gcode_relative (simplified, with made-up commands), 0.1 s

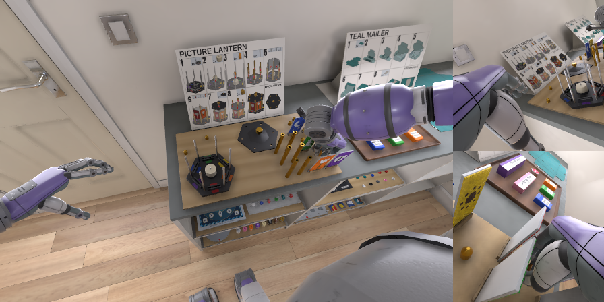R 328 -476 861, 0 0 -100, -13 -99 0, 5, tips 15 35 124, 24 56 126, 6 54 125, -10 42 58. L 366 207 993, 12 -45 -88, -67 62 -40, 96, tips 15 12 123, 21 -106 124, 4 -106 125, -13 -107 122. Base. Head -21 55. Camera 98 -26 1402, 54 -20 -82, -35 -94 0

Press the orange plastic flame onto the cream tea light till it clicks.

T1 G91 G1 X0.2 Y0.3 Z21.0 A0.0 B0.0 C0.0 S0.0
